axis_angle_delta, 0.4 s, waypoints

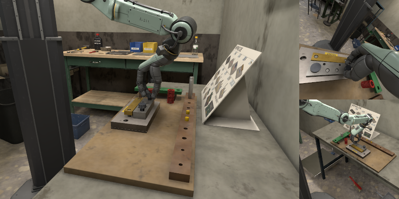R 411 405 97, -1 1 -100, -92 -38 0, 21, tips 19 35 149, 31 76 150, 8 75 150, -13 48 79. Base. Camera 1065 107 321, -86 39 -33, 41 91 2

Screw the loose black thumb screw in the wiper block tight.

position: 0.0 0.0 -0.1; rotation: -0.04 -0.03 -1.00 5.7; gripper: 1.8; thumb: 0.0 0.3 -0.1; index: 0.0 -0.4 0.0; middle: 0.0 -0.1 -0.1; ring: 0.0 0.1 0.0
base: 0.0 0.0 0.0
